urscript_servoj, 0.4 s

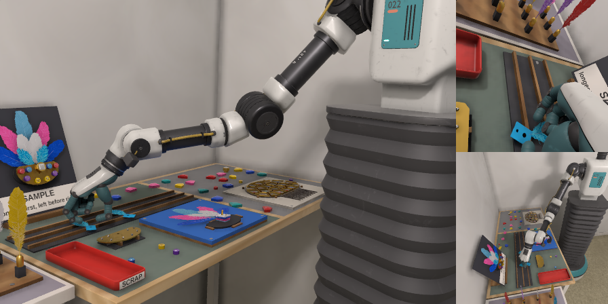R joints 28 21 53 17 -45 2, 558 -452 21, 0 0 -100, 97 -25 0, 16, tips 17 25 106, 17 68 107, 6 44 74, -10 40 66, -21 39 59. Torso joints 452. Base. Camera 883 578 391, -56 -81 -18, -82 56 4
servoj([0.4819, 0.3724, 0.9181, 0.3049, -0.7927, 0.0359])
rq_move(213)
set_thumb([0.017, 0.025, 0.106])
set_index([0.017, 0.068, 0.107])
set_middle([0.006, 0.044, 0.074])
set_ring([-0.010, 0.040, 0.066])
set_little([-0.021, 0.039, 0.059])
set_torso([0.452])
set_base([0.000, 0.000, 0.0000])

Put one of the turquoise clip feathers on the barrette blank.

servoj([0.4844, 0.3671, 0.9006, 0.2997, -0.7756, 0.0334])
set_ring([-0.010, 0.041, 0.065])
set_base([0.000, 0.000, -0.0003])
